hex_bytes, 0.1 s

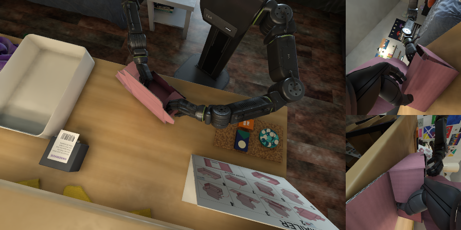R -108 694 360, -41 73 -55, 77 -4 -63, 0, tips 11 32 104, 18 42 104, 2 42 105, -10 42 102, -24 42 92. L 43 634 223, -63 77 -8, 65 47 -60, 34, tips 12 -16 105, 18 -63 105, 4 -63 105, -11 -63 102, -24 -65 91. Base. Camera 711, 6 95 31, 100 -6 0

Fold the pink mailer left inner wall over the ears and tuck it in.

800800800800800800FFF8008008008008008008008008008008008008008008008158118437687878558E28008008007F77EE7FE800800800800800800800800800800800800
